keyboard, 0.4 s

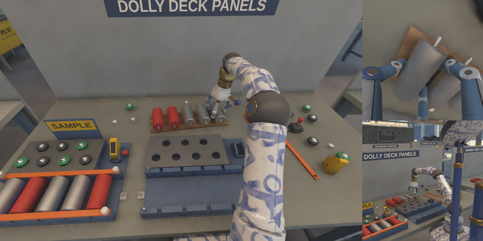R 163 531 621, -13 99 -3, -98 -14 -16, 60, tips 0 -41 148, 32 19 147, -31 19 147. Base. Camera 1417, 0 69 73, 100 0 0

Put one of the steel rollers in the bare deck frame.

> r23 x15
